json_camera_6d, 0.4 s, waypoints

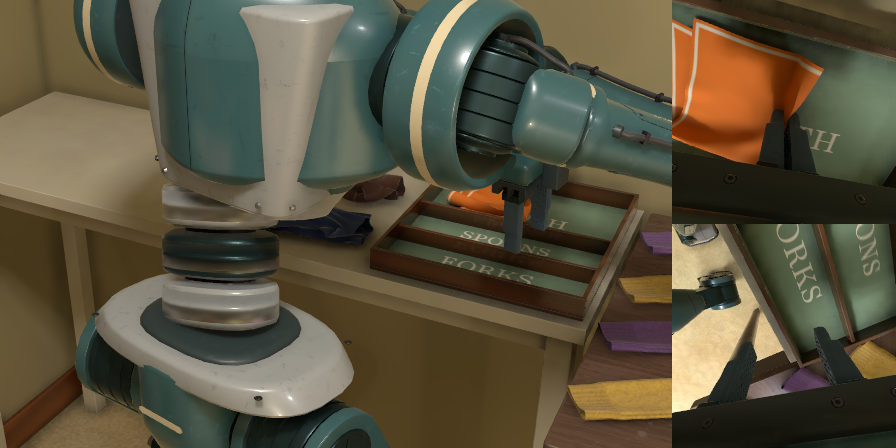R 244 9 1300, 3 87 49, 61 -41 68, 60. L 298 -41 1565, -2 85 53, 90 24 -36, 3. Base. Camera 719, 1 -89 -46
{"right": {"position": [0.244, 0.009, 1.300], "rotation": [-0.794, -0.278, 0.540, 0.607, -0.410, 0.681], "gripper": 0.060}, "left": {"position": [0.298, -0.041, 1.565], "rotation": [0.433, -0.472, 0.768, 0.901, 0.244, -0.359], "gripper": 0.003}, "base": [0.000, 0.000, 0.000]}

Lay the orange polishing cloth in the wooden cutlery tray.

{"right": {"position": [0.244, 0.009, 1.300], "rotation": [-0.786, -0.283, 0.550, 0.618, -0.405, 0.674], "gripper": 0.060}, "left": {"position": [0.299, -0.041, 1.565], "rotation": [0.433, -0.472, 0.768, 0.901, 0.244, -0.358], "gripper": 0.013}, "base": [0.000, 0.000, 0.000]}
